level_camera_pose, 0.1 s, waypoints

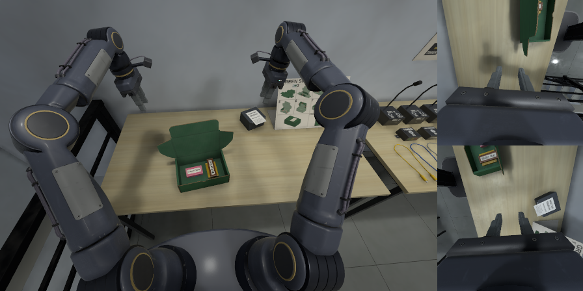R 187 425 581, -14 99 -2, -8 1 100, 36. L -294 426 539, 14 99 0, 9 -1 -100, 36. Base. Head -5 52. Camera 796, 0 79 61, 100 0 0
R547606395486599498492501600036 L426606385514599500509499400036 B500500500 E500500

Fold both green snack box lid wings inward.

R547606395486599498493501600036 L427606385514599501509499400036 B466471571 E503501
